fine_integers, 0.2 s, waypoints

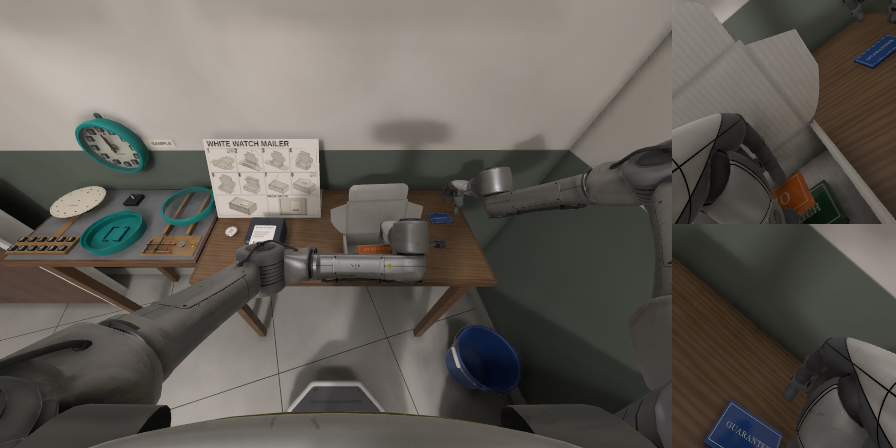R 756 -433 870, 0 0 -100, 100 8 0, 34, tips 13 16 131, 17 86 132, 7 47 78, -11 43 69. L 557 -181 873, 0 1 -100, -100 -5 0, 16, tips 16 -28 122, 18 -72 124, 7 -49 68, -11 -46 60. Base. Head 0 49. Camera 135 -4 1479, 66 0 -75, 0 -100 0
75584,-43333,86969,21277,23064,13,3428,1313,1588,13146,1651,8595,13199,679,4677,7784,-1070,4323,6940,55669,-18078,87257,-22703,21651,127,1624,1597,-2812,12240,1751,-7250,12381,666,-4862,6825,-1093,-4648,6032,0,0,0,4,8497

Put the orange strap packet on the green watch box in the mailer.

75570,-43270,86956,21273,23071,2,4245,1284,1042,13098,1661,9145,13220,678,4706,7985,-1072,4334,7110,55732,-18299,86717,-22714,21696,-8,90,1696,-3856,11941,1930,-6106,11938,666,-4858,6820,-1093,-4648,5977,-1,-8,0,2,8497
